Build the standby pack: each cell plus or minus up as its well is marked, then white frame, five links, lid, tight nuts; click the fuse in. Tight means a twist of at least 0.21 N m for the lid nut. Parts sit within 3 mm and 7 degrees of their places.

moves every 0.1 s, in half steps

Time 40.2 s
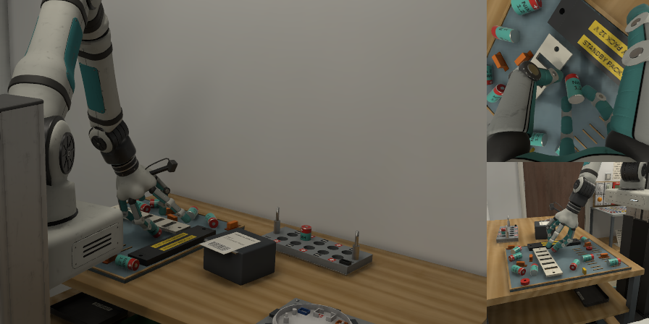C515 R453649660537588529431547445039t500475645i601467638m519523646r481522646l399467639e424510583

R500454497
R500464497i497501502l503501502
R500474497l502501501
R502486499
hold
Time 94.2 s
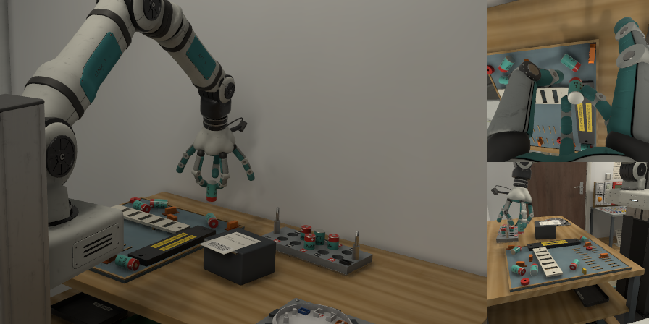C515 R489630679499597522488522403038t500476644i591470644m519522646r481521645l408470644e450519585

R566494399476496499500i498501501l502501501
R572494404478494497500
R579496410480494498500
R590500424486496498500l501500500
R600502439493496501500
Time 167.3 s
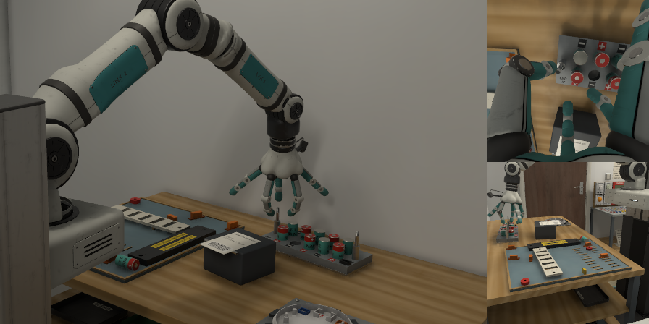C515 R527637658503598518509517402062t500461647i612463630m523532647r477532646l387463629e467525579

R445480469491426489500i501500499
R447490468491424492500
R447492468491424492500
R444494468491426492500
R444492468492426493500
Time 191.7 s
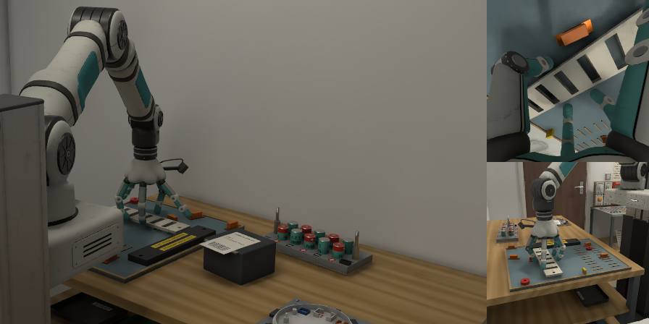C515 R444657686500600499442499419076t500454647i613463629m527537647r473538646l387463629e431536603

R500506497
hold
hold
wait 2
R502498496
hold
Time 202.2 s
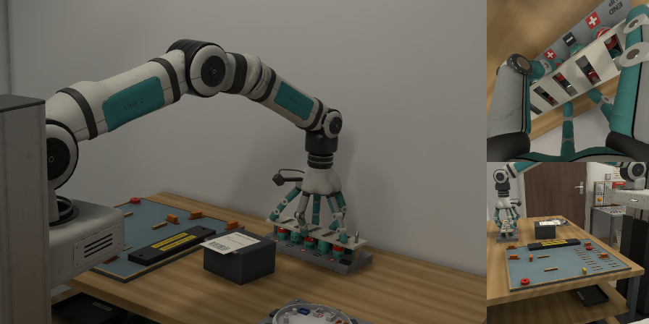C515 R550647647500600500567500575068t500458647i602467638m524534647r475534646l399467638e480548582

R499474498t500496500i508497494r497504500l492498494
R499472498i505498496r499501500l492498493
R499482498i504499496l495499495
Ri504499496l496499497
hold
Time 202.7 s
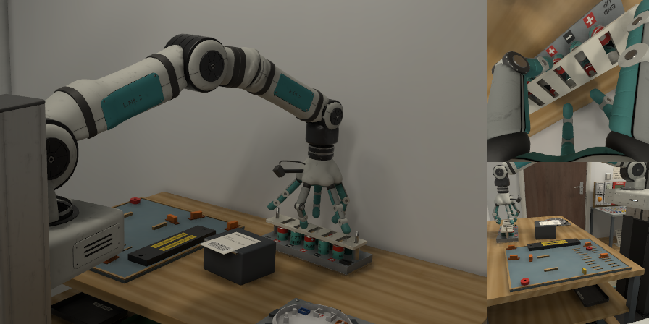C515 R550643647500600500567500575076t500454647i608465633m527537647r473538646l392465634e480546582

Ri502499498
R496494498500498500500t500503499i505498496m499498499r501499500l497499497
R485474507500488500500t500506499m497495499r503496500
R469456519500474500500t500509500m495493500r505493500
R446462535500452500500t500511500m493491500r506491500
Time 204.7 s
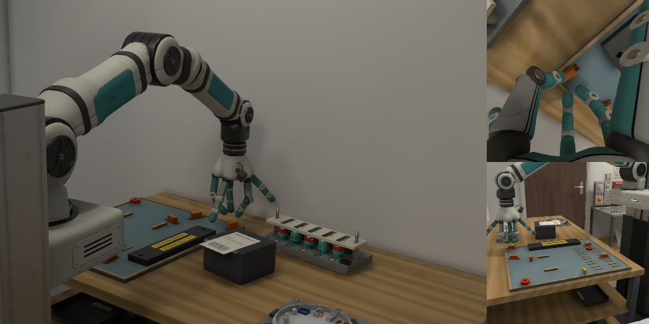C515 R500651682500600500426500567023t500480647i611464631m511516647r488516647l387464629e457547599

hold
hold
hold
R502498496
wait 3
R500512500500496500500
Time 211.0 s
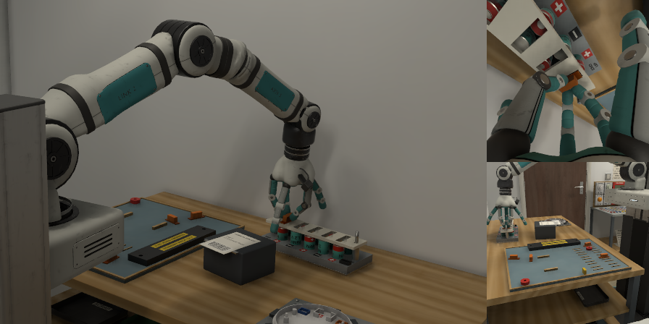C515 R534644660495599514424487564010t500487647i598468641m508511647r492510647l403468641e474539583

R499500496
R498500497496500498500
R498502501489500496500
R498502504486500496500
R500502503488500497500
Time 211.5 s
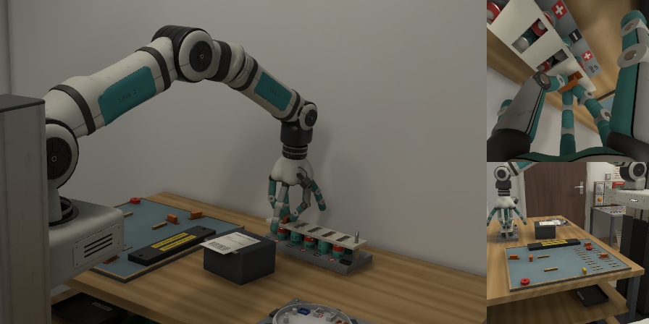C515 R534645660497600506424494565010t500487647i598468641m508511647r492510647l403468641e474542586

R498502501490500497500
R497500500493500498500
hold
hold
hold
R499500498t500503499m500497499r501498499
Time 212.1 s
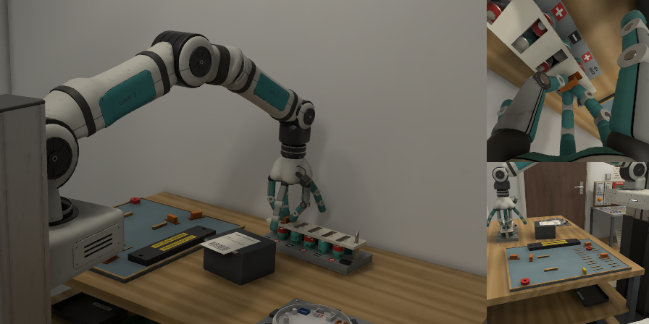C515 R534645660498600502424497565010t500486647i598468641m508511647r492510647l403468641e473545587

Rt500499500m500499500r501500500
Rm500501500r499500500
Rm500501500r499501500
R500498497t500499500m501501500
R500490497t500498500m501501500r499501500
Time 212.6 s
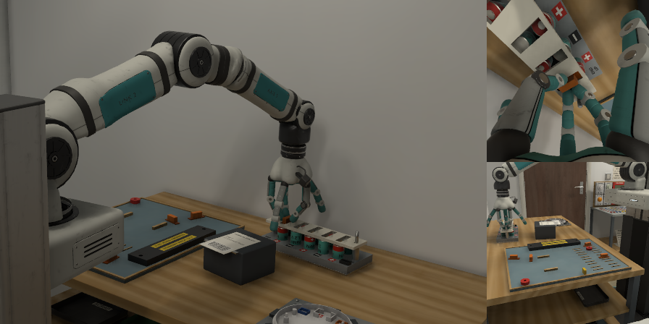C515 R534645660498600502424498565014t500485647i598468641m508512648r492512647l403468641e473545587

R499462498t500494500i501500499m503504500r496504500l499500499
R493436501500496500500i508497495m504504499r496505499l492498495
R463432511500480500500i511496492m503503499r497504499l489497492
R429444526502460499500t500499500i511496491l489497492
R406468536500448497500i505499496r500501500l492497493
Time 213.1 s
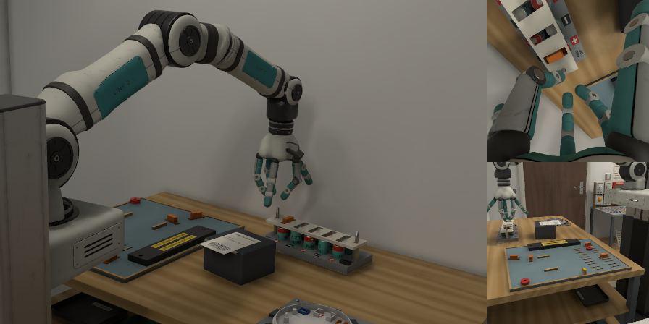C515 R524631664499600502412498548024t500479647i607465635m512516646r488516646l392465633e468535586

R396490539499442498500i507498494l494498495
R394504540500440500500t500501499
R395506542502440499500i504499496
R394506540500440500500i502499498
R394506540500442500500
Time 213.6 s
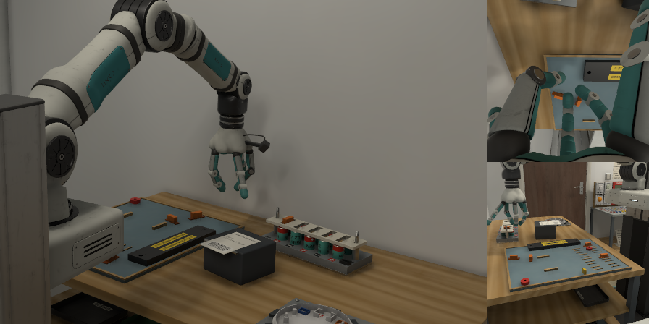C515 R495633676499600501400499492024t500480646i611464631m512516646r488517646l387463629e454529591

R396506539500442500500i503499497
R396508539500440500500i501500499
R396512539502440499500
R400520538502444499500i501500499
R420542531500454500500i502499498
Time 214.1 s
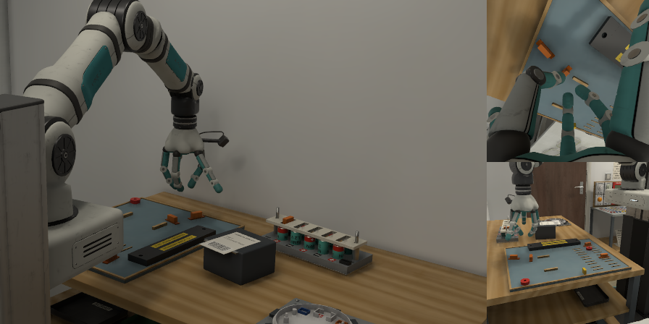C515 R466637688500600500419501441024t500480646i611464631m512516646r488517646l387463629e441531597

R444564519500468500500
R471566508500484500500
R491552502
R500528497501500502500
R503508498
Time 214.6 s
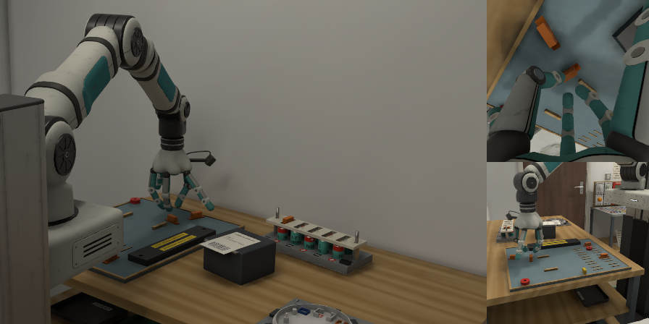C515 R461651690500600500426500433024t500480646i613463629m512516646r488517646l388463629e439539603

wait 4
R502496496
hold
R502498496
hold
hold
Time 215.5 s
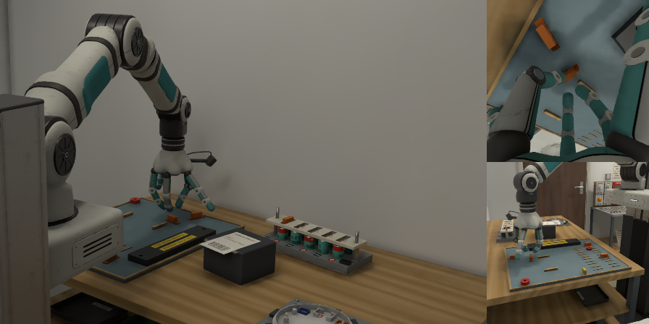C515 R461651690500600500426500433024t500480646i613463629m512516646r488517646l388463629e439539603

hold
R499512496500498500500
R499526496500496500500
R499526496
R500518497
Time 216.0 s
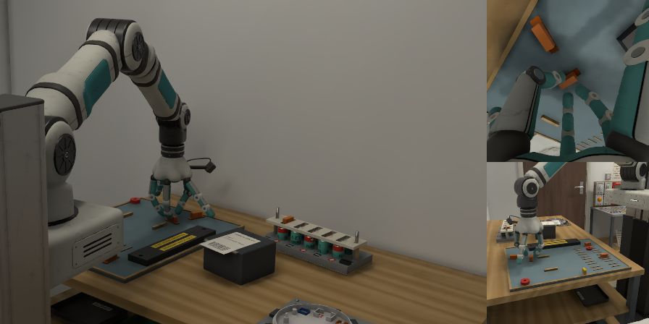C515 R461656689500600500427500432024t500480646i613463629m512516646r488517646l388463629e439541604

R502512496
R502506496
hold
R500498497
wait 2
R500500497t500503500m498498500r502497500
Rt500504500m497496500r504495500
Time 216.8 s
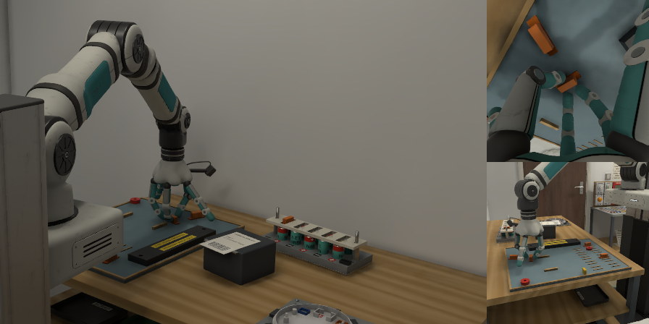C515 R461658689500600500427500432023t500481646i613463629m512516646r488516647l388463629e439542604

Rt500504500r503496500
R502496499t500504500m497496500r503496500
Rt500504500m497496500r503496500
R500498497t500504500m497496500r503496500
R500496497t500502499i499500500m499498499r501498499
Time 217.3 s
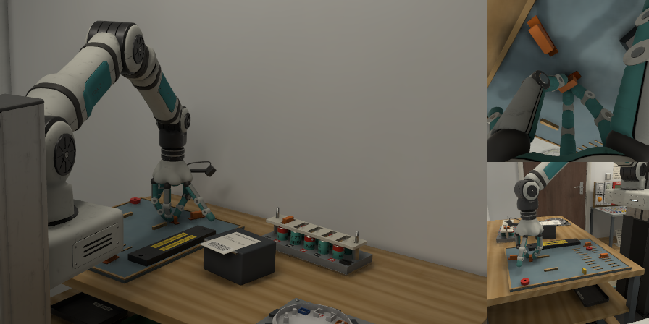C515 R461658689500600500427500432011t500486647i613463629m508511647r492511648l388463629e439542604

R500492497t500504497i497501503m498497497r502497497l504502504
R500486497i495502505l506502505
R500478497t500506498i496502504m497495498r503495498l506502505
R500468497t500506498i496501503l506502505
R500464497i497501503r502495498l506502505
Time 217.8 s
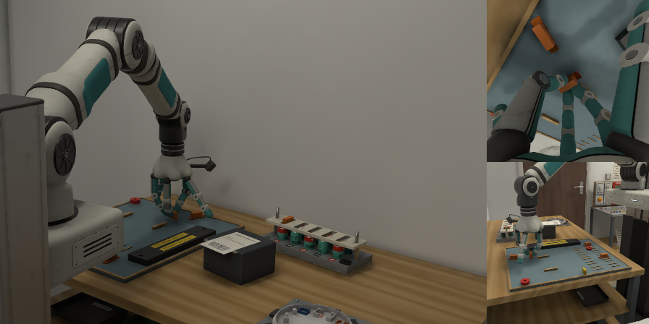C515 R461653689500600500427500432010t500486647i607466635m508511647r493511647l394466635e439540603

R500474497l506502505
Rl504501502
Rl501500500
Ri499500501
R502492496l503501502
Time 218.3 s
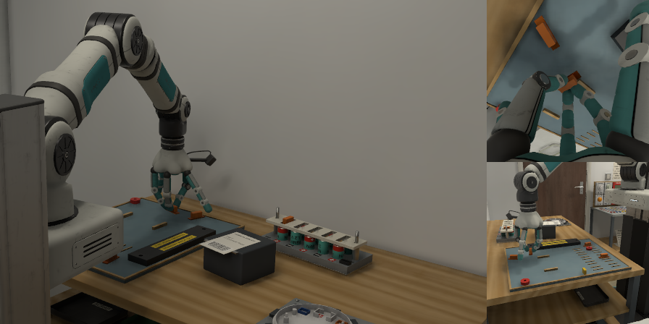C515 R461651689500600500427500432010t500486647i605466636m507510647r493510647l399467638e439538602

R503464495
R510436490500506500500
R535434467500524500500
R567450442500542500500
R584468429500552500500
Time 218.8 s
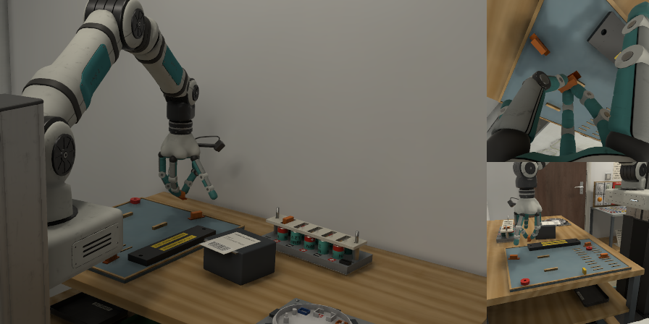C515 R469638683500600500416500445010t500486647i604466637m507510647r493510647l403468641e441528596

R586480425500554500500
R588488425500554500500
R592490430501556502500
R597494439501556502500
R603498446503554500500
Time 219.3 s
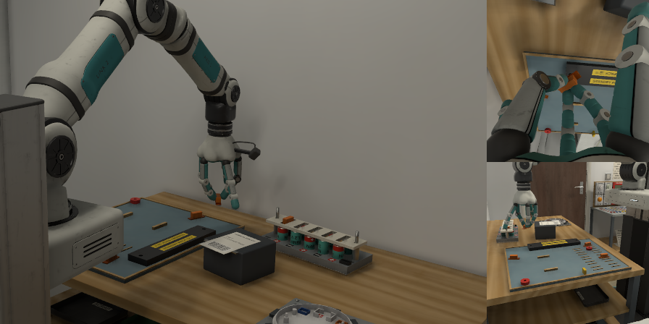C515 R494635664499600501400499495010t500486647i604466637m507510647r493510647l403468641e452521585

R607502458504554502500
R610502469505552503500m499495497
R613506475508550504500
R611506476508550504500
R609506477507550505500
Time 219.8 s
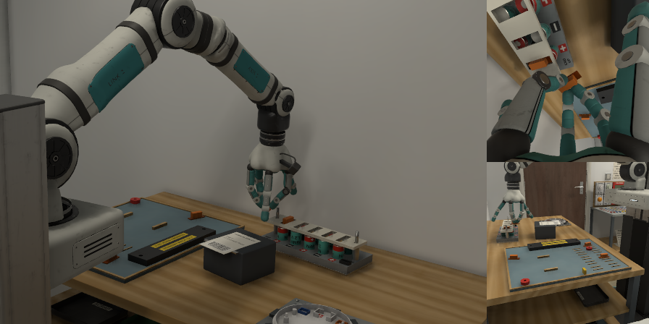C515 R524637656498600508410495544010t500486647i604466637m508510647r493510647l403468641e467527581

R602508481507546505500
R574516484505534503500
R545522490504520502500
R519514495
R503502498500502500500
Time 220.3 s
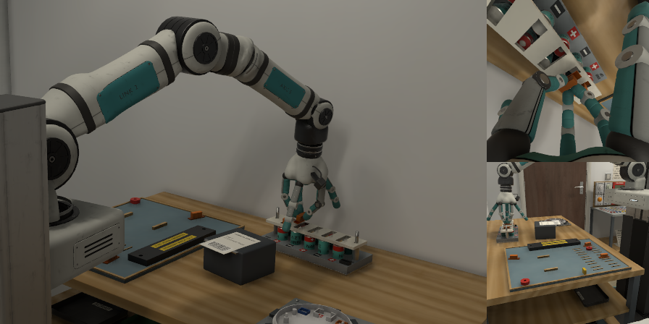C515 R542641653497599512425489566010t500486647i604466637m508510647r493510647l403468641e476538580

Rr501496498
hold
R499498498502500499500
hold
R499502498
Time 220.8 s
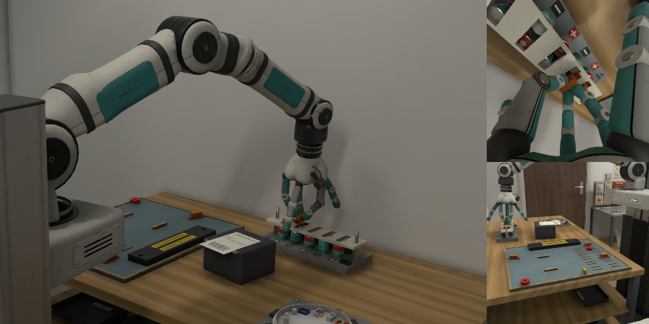C515 R542641653497599513426489566010t500486647i604466637m508510647r493510647l403468641e476537580

R500508500501500502500
R500510500
R502510499
R499506498
R499502498
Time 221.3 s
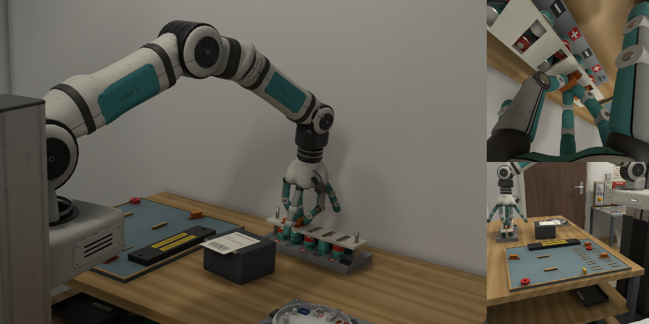C515 R542644653496599513426488566010t500486647i604466637m508510647r493510647l403468641e477539580

R499500498
R499502496
R499502496497500500500t500507496m499496498r500496498
R497500500492500499500
R497500502488498497500
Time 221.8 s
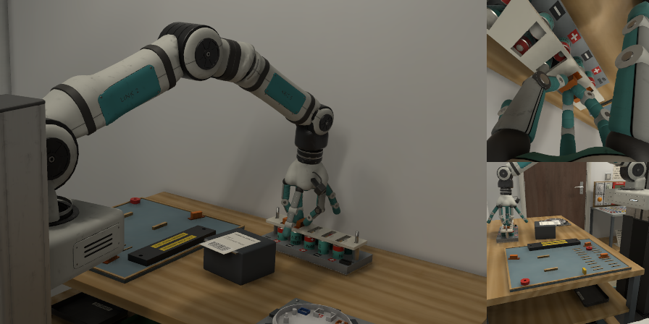C515 R542644653496599510426491566010t500487647i604466637m508510647r492511647l403468641e477541581

R498502504486500496500
R497502502488500497500
R498502501493500498500
R499502498496500498500
hold
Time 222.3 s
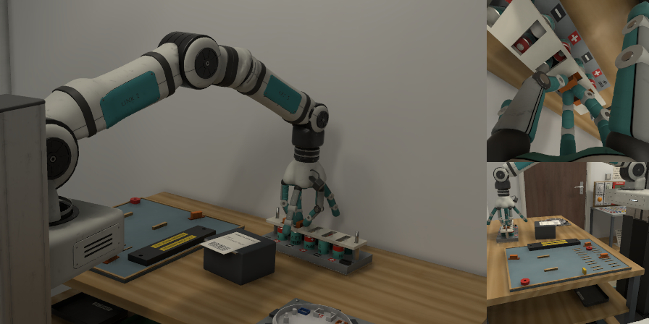C515 R542646653499600501425499566010t500487647i604466637m508511647r492511647l403468641e476545584

R499498498
hold
hold
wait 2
R497498500
hold
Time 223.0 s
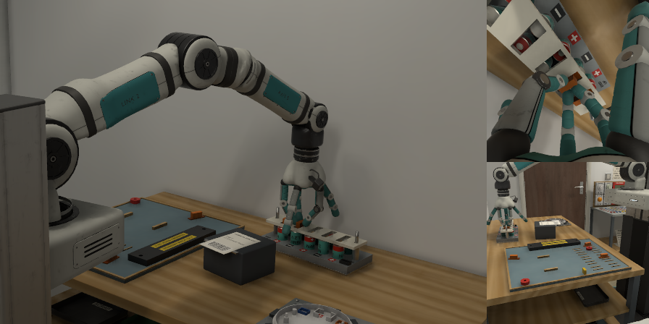C515 R542646654499600501425499566010t500487647i604466637m508511647r492511647l403468641e476545585

hold
hold
Rt500503498m499498499r500498499
R498500497t500499500m500499500r500499500
Rm500501500r500501500
R499498498m501501500r499501500
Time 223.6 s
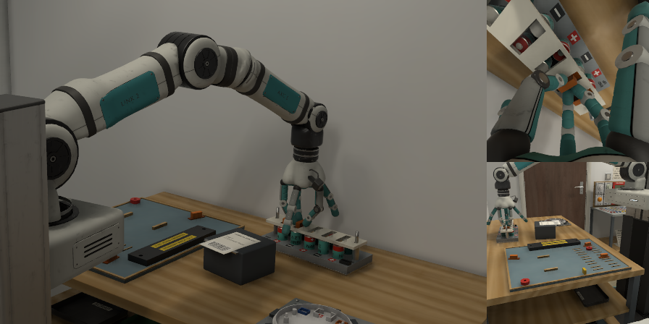C515 R542646654499600501425499566012t500485647i604466637m508511647r492511647l403468641e476545585

R499496498t500499500m501501500r499501500
R498492497m502501500r499501500
R486470498t500495500i501500500m503504500r497504500l499500499
R469452499500502500500t500495500i505499496m503504500r497504500l492497495
R436458502500504500500l488496492
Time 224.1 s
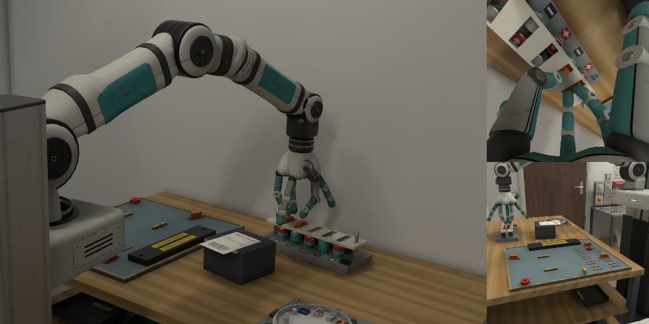C515 R537639654499600501426499567021t500480647i605466636m511515647r489515647l398467638e474539584

R404478505500506500500t500499500m501502500l489496491
R388490504500508500500i504498496l494498495
R387494505499508498500i504498496
R391496510499508498500l494498494
R392500519498508501500l496499496
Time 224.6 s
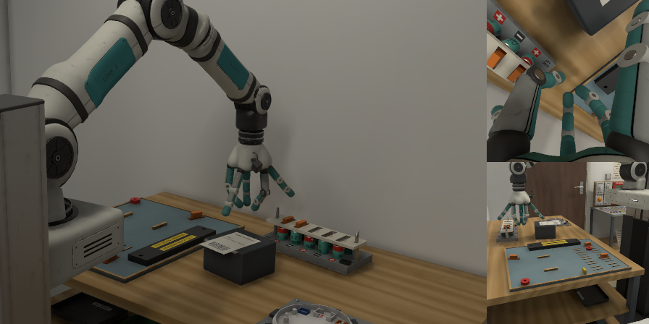C515 R507637656501600500431500572023t500480647i608465634m512516647r489516647l390464632e459523583

R399506537500508503500l497499497
R411512555500508500500i504499496l496499496
R429516574500506500500l496499496
R443520589501506502500i503499498
R453524596501508502500l497499497
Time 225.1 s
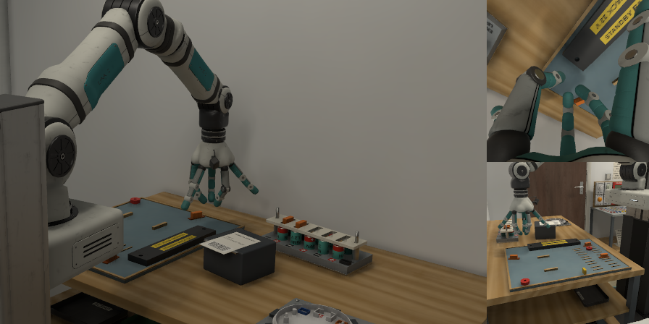C515 R486642676500600500436500577024t500480647i609464633m512516647r489516647l390464632e450528592

R458524595501508502500i504499496
R459522594500506500500
R464522587502506499500l497499497
R474528561503504500500l497499497
R486528534503502500500
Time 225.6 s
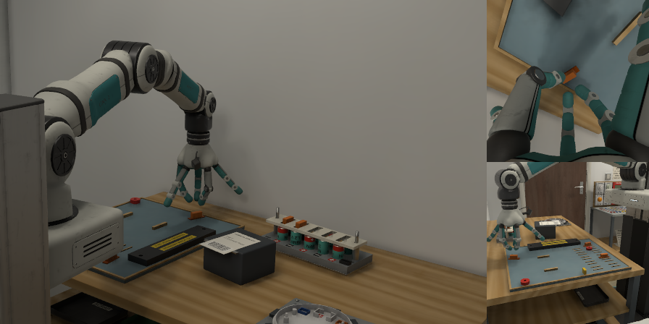C515 R477650698500600499441501580024t500480647i612464630m512516647r489516647l389464631e446552606

R496516514
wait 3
R500498497
hold
hold
R502498496
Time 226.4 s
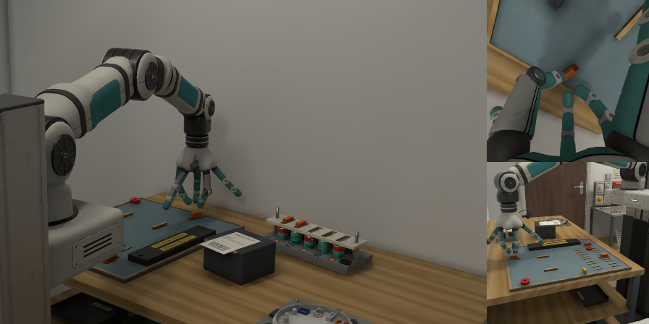C515 R476651699500600500441500581024t500480647i612464629m512516647r489516647l389464631e446556607

hold
hold
hold
R503510498
R503524498498498501500
R502528496
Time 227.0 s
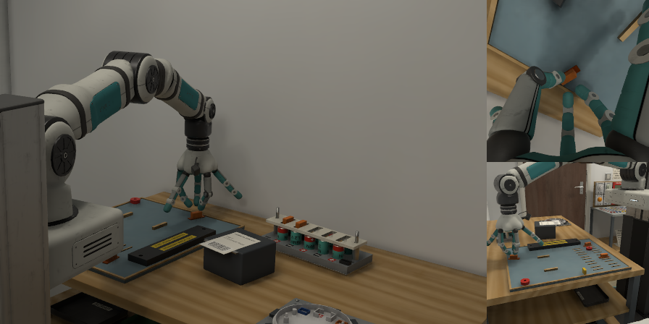C515 R477654699500600500440500580024t500480647i612464629m512516647r489516647l389464631e446558607

R500520497
R500512497
R500506497
hold
hold
R502498496t500503500m499498500r501498500l499499498
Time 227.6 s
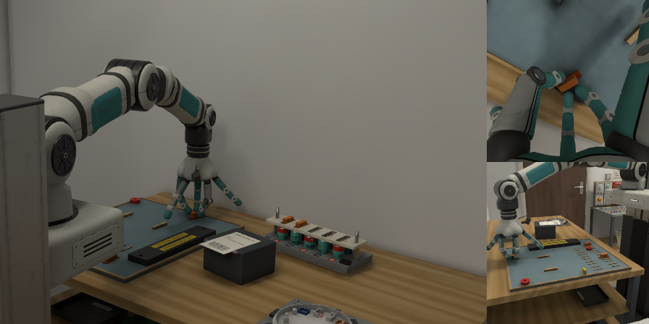C515 R477658699500600499440500580024t500480647i612464629m512516647r489516647l389464631e446561608

R502500496t500506500m497495500r503495500
R500498497
Rt500506499m496495499r504495499
Rt500502499m498498499r502498499
Rt500505497i497501503m497496497r503496497l498500498
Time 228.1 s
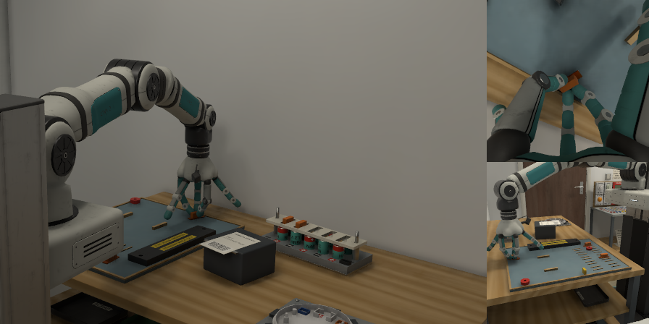C515 R477658699500600499440500580012t500486647i612464629m508512647r492512647l391464633e446561608

Ri495502504l500501500
R499492496t500505498i494502505r502496498l502501501
R499484496t500505498i494502505m499497499l501500501
R500476497i495502504
R502470496i494502504l499500499
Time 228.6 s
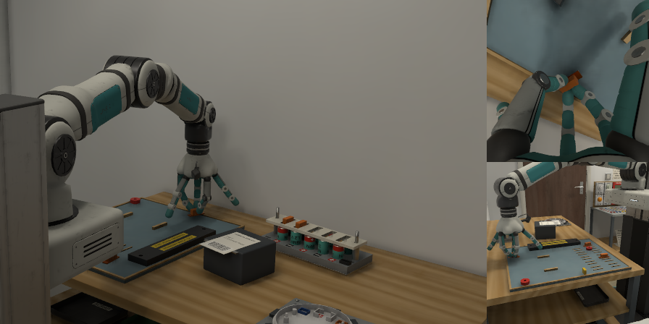C515 R477655699500600500440500580011t500487647i605466636m508511647r492511647l396466637e446559608

R502464496i494502504
R500474497
R499490496i496501503r501496498l503501502
hold
Rm499496498l504501503
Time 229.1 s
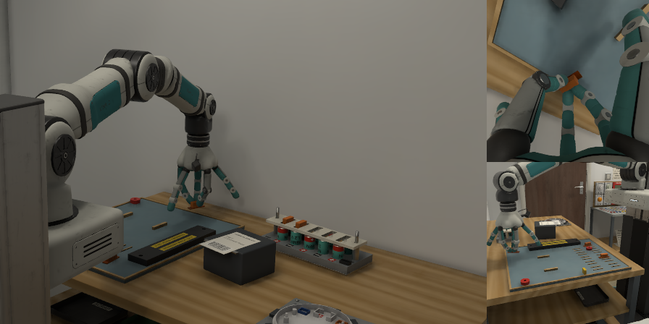C515 R477650699500600499440500580011t500487647i598468640m508511647r492511647l397467638e446556607

R500492497
R503464495
R508436488
R531434458500496500500
R555450428500494500500
